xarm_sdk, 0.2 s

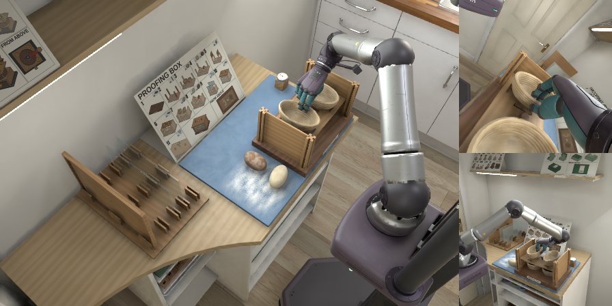R 490 -211 175, 2 29 -96, -6 95 29, 0, tips 14 40 124, 24 56 125, 6 56 126, -10 43 56, -22 41 51. Base. Camera 37 675 1283, 39 -42 -82, -74 -67 -1
arm.set_servo_cartesian([490.1, -210.7, 175.3, 163.0, 2.2, -177.0])
arm.set_gripper_position(1)
arm.move_thumb(14.4, 40.5, 124.5)
arm.move_index(23.6, 55.5, 124.9)
arm.move_middle(5.9, 55.7, 125.6)
arm.move_ring(-9.7, 43.0, 55.6)
arm.move_little(-21.9, 41.5, 51.1)
base.move(0.0, 0.0, 0.0)

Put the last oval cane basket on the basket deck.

arm.set_servo_cartesian([489.1, -211.3, 167.0, 163.0, 2.2, -177.6])
arm.set_gripper_position(0)
arm.move_thumb(16.4, 58.2, 117.5)
arm.move_index(21.9, 47.1, 121.7)
arm.move_middle(5.3, 46.2, 121.0)
arm.move_ring(-9.8, 42.4, 55.7)
arm.move_little(-21.4, 41.0, 52.0)
base.move(-0.1, -0.1, 0.0)
